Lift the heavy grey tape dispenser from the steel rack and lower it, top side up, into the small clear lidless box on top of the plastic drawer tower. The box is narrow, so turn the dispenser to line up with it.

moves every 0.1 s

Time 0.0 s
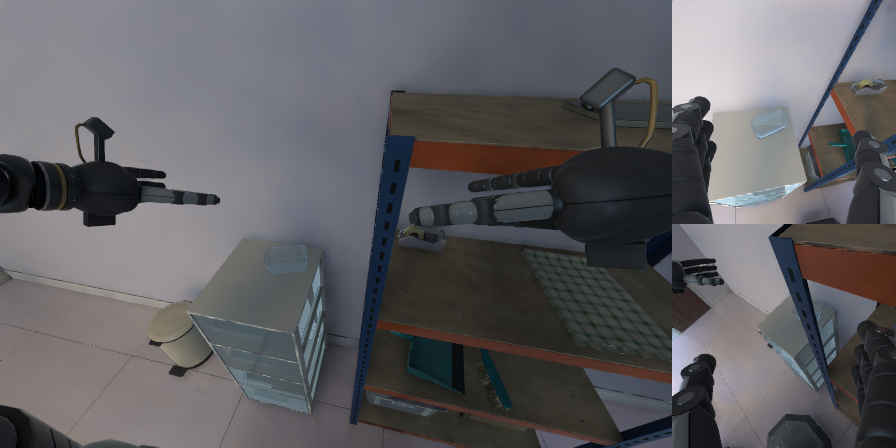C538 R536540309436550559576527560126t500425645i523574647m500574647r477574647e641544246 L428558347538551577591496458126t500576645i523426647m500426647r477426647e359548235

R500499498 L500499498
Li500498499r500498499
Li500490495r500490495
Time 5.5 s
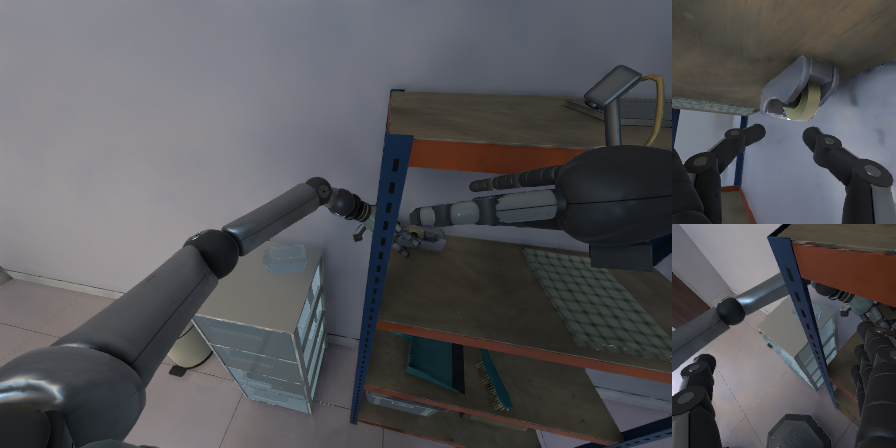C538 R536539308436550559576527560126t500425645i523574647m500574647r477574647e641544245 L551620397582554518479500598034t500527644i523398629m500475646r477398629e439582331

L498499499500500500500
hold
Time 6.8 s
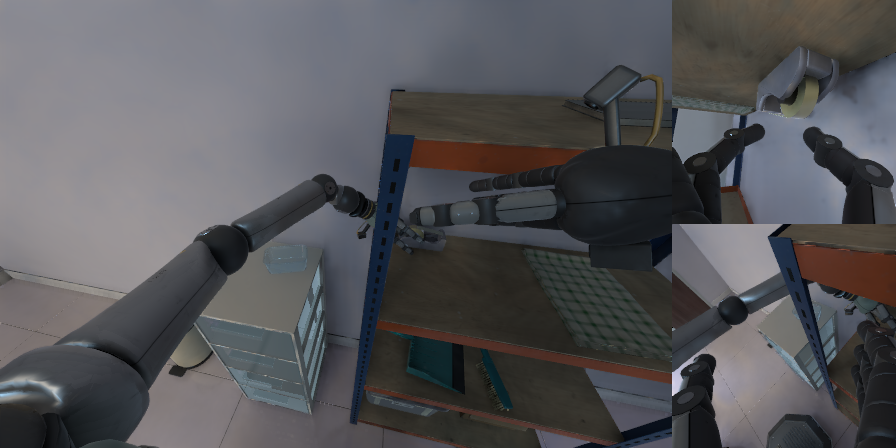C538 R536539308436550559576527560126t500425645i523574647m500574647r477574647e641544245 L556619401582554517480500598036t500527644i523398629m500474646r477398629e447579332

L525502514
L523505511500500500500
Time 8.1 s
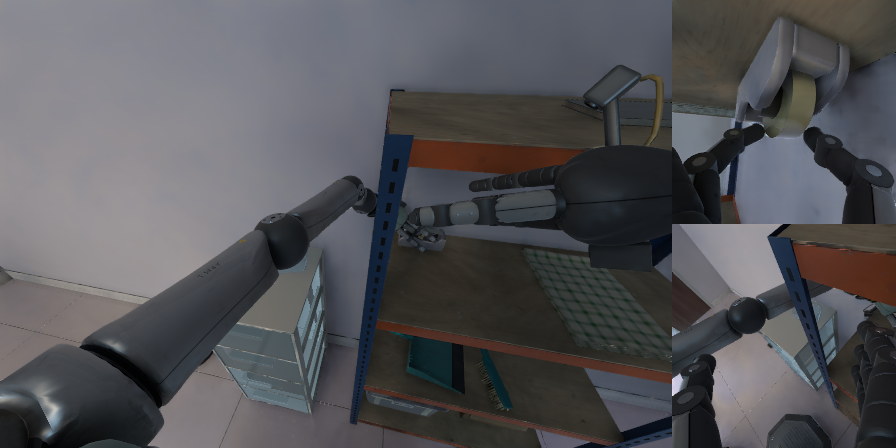C538 R536539308436550559576527560126t500425645i523574647m500574647r477574647e640544245 L569626408582554516481500598036t500528644i523398629m500474646r477398629e475571328

L496500495t500496500m500504500
Lm500504500
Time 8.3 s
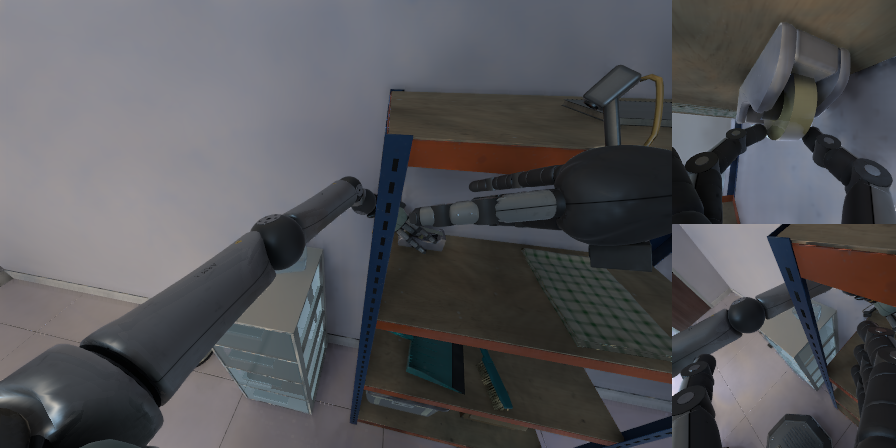C538 R536539308436550559576527560126t500425645i523574647m500574647r477574647e640544245 L568626407582554516481500598031t500526644i523398629m500477646r477398629e473572329

L497498496t500496500m500504500
Lt500496500m500501500
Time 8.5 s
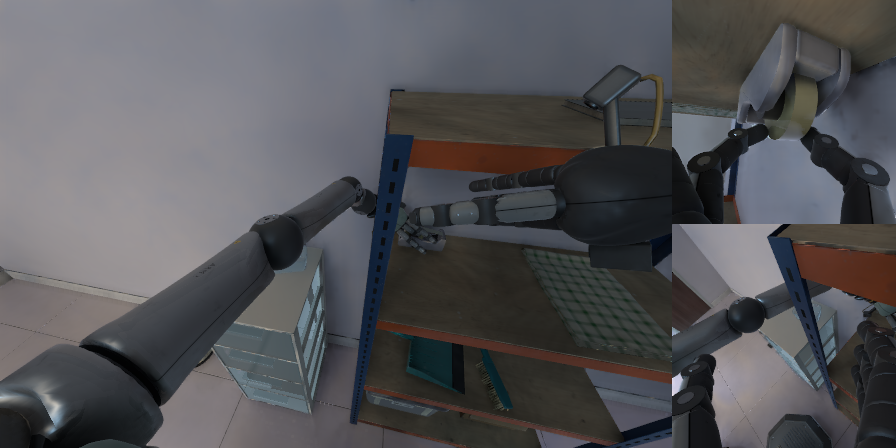C538 R536539308436550559576527560126t500425645i523574647m500574647r477574647e640544245 L568626407582554516481500598028t500524644i523398629m500478646r477398629e472572329

Lm500499500
Lt500496500
hold
Lt500496500
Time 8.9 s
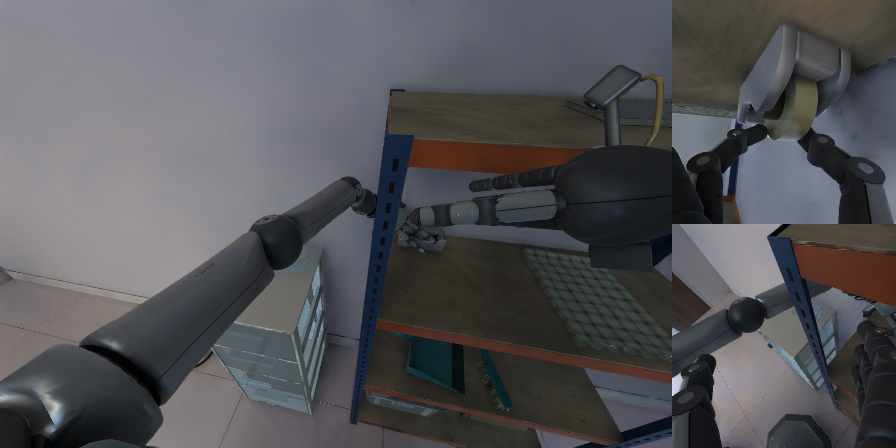C538 R536539308436550559576527560126t500425645i523574647m500574647r477574647e640544245 L568626407582554516481500598025t500520644i523398629m500477646r477398629e472572329

hold
Lt500496500
hold
Lt500496500
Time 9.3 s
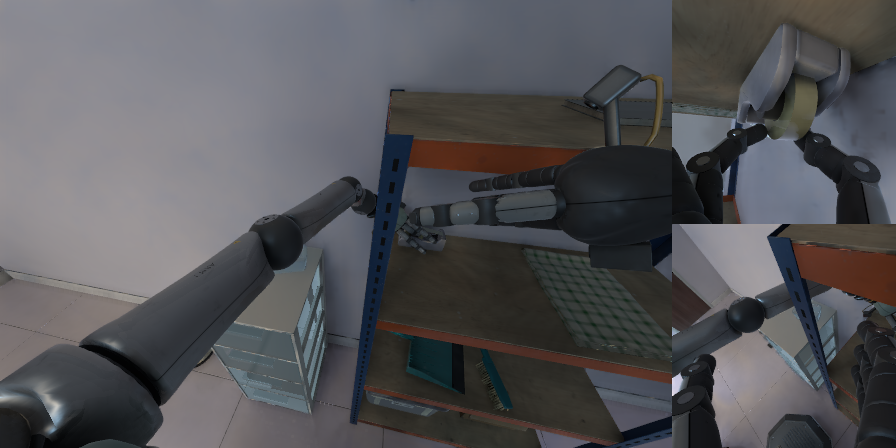C538 R536539308436550559576527560126t500425645i523574647m500574647r477574647e640544245 L568626407582554516481500598022t500516645i523398629m500477646r477398629e472572329

Lt500498499m500506498
Lt500489495i500504504m500520493r500504504
Lt500481491i500506505m500531486r500506505
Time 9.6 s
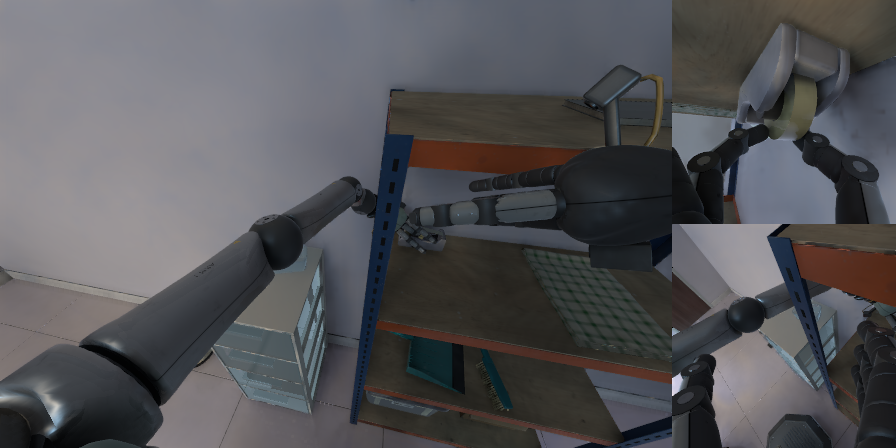C538 R536539308436550559576527560126t500425645i523574647m500574647r477574647e640544245 L568626407582554516481500598018t500516644i523398630m500480645r477398630e472572329

Lt500485493i500506505m500523491r500506505
L498498497499500500500t500482492i500506505m500525490r500506505
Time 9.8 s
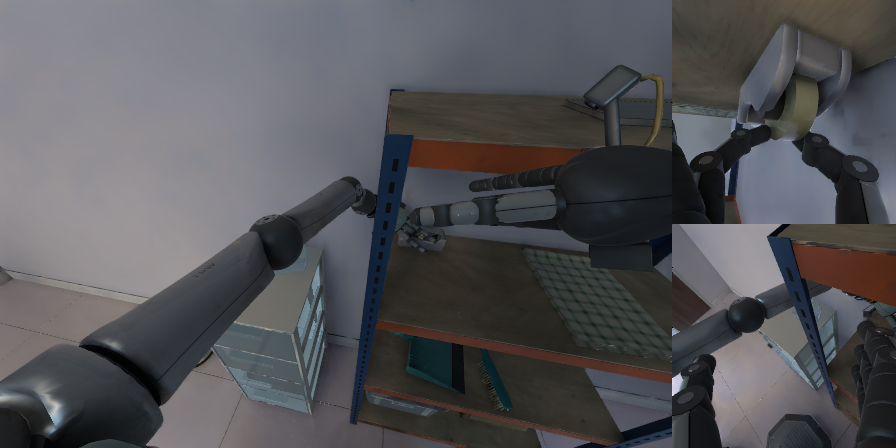C538 R536539308436550559576527560126t500425645i523574647m500574647r477574647e640544245 L568626407582554516481500598016t500515644i523403634m500481645r477403634e472572329

Lt500480490i500506505m500528487r500506505
Lt500477488i500507505m500532484r500507505
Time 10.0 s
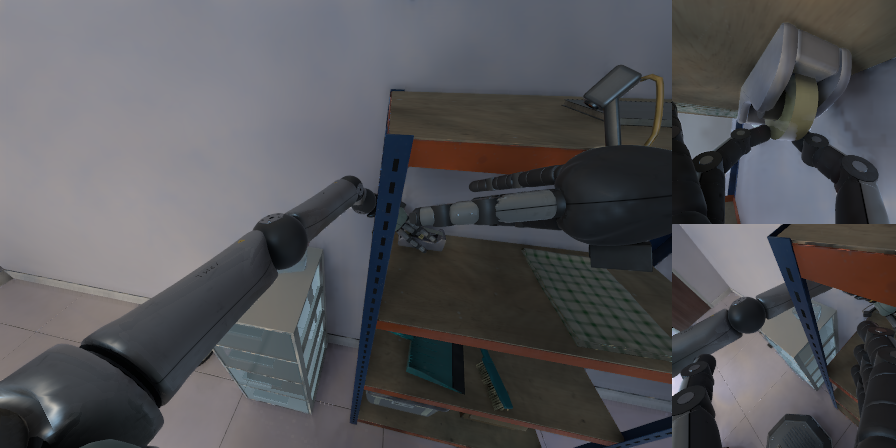C538 R536539308436550559576527560126t500425645i523574647m500574647r477574647e640544245 L568626407582555515481501598016t500515644i523405636m500481645r477405636e474571328

Lt500475487m500536481
Lt500473485m500539478
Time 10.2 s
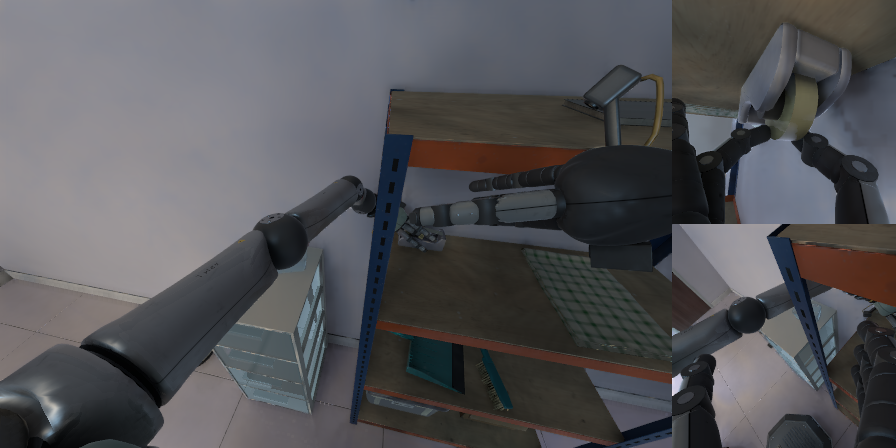C538 R536539308436550559576527560126t500425645i523574647m500574647r477574647e640544245 L568626407582555515481501598015t500514644i523410639m500481645r477410639e474571328

Li500504502r500504502
Li500504502r500504503
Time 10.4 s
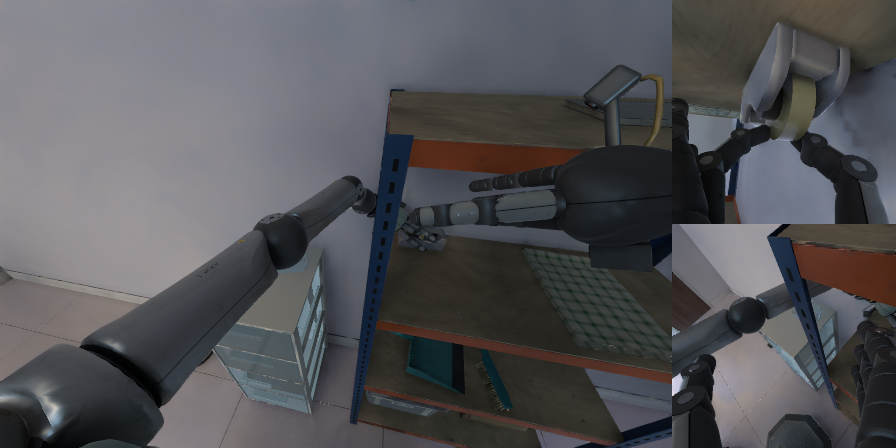C538 R536539308436550559576527560126t500425645i523574647m500574647r477574647e640544245 L568626407582555515481501598015t500514644i523412640m500481645r477412640e474571328

L498495497i500505503r500505503
L498492496501500500500i500505503r500503502
